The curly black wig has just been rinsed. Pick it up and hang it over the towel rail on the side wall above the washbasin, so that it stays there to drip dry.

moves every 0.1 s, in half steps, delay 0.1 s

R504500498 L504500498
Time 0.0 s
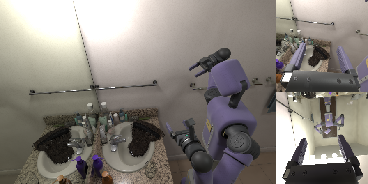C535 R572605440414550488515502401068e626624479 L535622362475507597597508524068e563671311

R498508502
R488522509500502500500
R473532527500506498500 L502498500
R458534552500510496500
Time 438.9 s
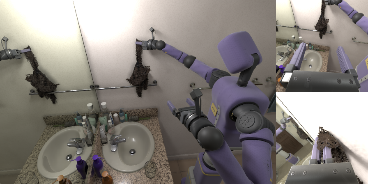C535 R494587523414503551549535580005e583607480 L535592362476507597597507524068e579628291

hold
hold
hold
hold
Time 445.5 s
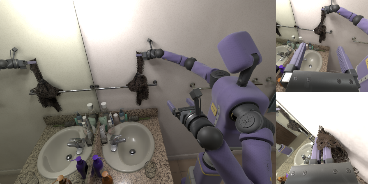C535 R494609524417523551556533576005e585611481 L535593362476507597597507524068e579628292

hold
hold
hold
hold
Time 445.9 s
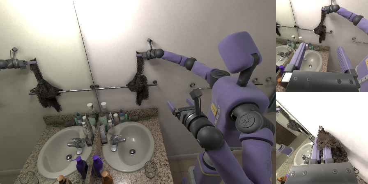C535 R494609524417523551556533576005e585611481 L535593362476507597597507524068e579628292

hold
hold
hold
hold
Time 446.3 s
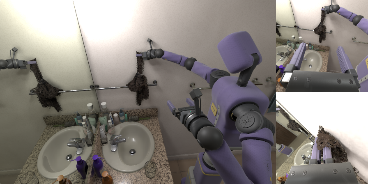C535 R494609524417523551556533576005e585611481 L535593362476507597597507524068e579628292

hold
hold
hold
hold
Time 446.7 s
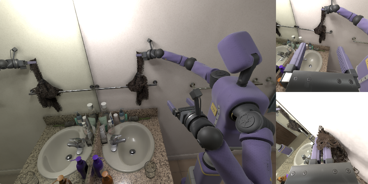C535 R494609524417523551556533576005e585611481 L535593362476507597597507524068e579628292

hold
hold
hold
hold
hold
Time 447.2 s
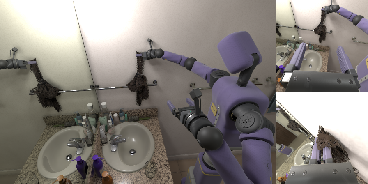C535 R494609524417523551556533576005e585611481 L535593362476507597597507524068e579628292

hold
hold
hold
hold
hold
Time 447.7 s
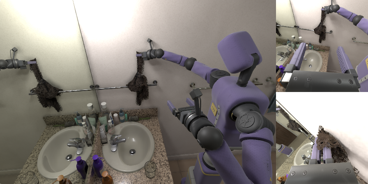C535 R494609524417523551556533576005e585611481 L535593362476507597597507524068e579628292

hold
hold
hold
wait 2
R506508500496500498500
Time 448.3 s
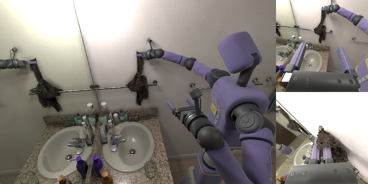C535 R494609524417523551556533576005e585611481 L535593362476507597597507524068e579628292

R506518500494502498500
R506524500492504498500
R506528500490504498500
R506530500490502498500
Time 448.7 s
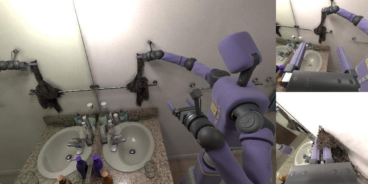C535 R494613524418527551558536573005e585612481 L535593362476507597597507524068e579628292

R506528500490502498500
R506528500490504498500
R506528498490504498500
R506528498490502498500
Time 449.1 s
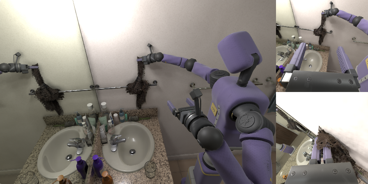C535 R494620524420532550559541569005e586613481 L535593362476507597597507524068e579628292

R508528500488502499500
R508524500490502498500
R506520498492502498500
R504512498496502500500
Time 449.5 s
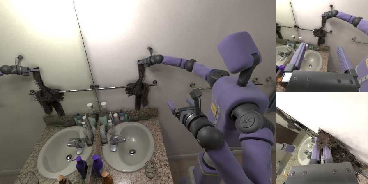C535 R495626524421536549561545565005e586614481 L535593362476507597597507524068e579628292

hold
hold
hold
hold
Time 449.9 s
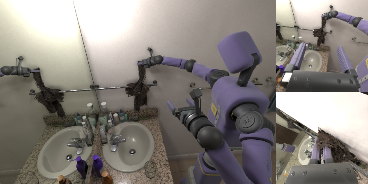C535 R495627524421537549561546564005e586615481 L535593362476507597597507524068e579628292

hold
hold
hold
hold
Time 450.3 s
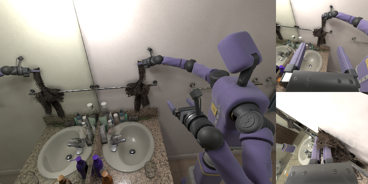C535 R495627524421537549561546564005e586615481 L535593362476507597597507524068e579628292

hold
hold
hold
hold
